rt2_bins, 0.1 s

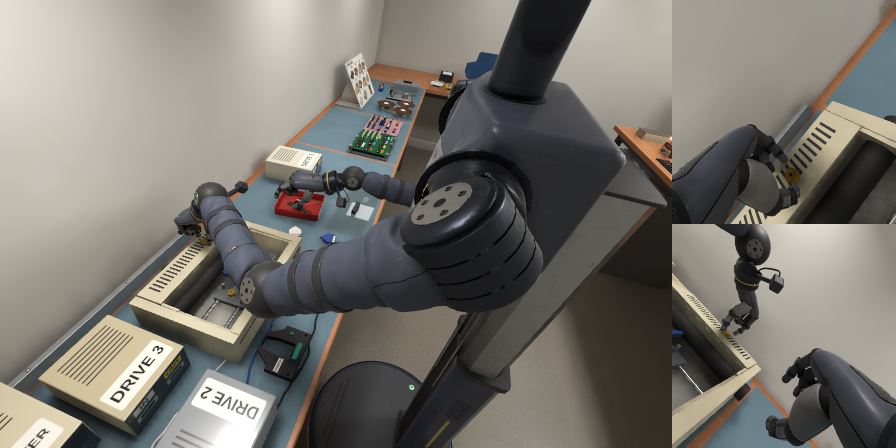R 503 -229 180, 56 10 -82, 77 31 56, 32, tips 15 14 124, 15 79 125, 6 43 74, -10 41 66, -21 39 59. L 659 -22 131, 0 0 -100, -96 27 0, 19, tips 15 -23 124, 15 -71 126, 6 -43 74, -10 -41 66, -21 -39 60. Base. Camera 130 491 764, 21 -74 -63, -93 -35 10

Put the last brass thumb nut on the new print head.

0 128 128 128 128 128 128 170 128 128 128 128 128 128 128 128 128 128 128 128 128 128 128 128 128 125 128 128 128 221 128 128 128 128 129 128 128 128 128 128 128 128 128 128 128 128 128 128
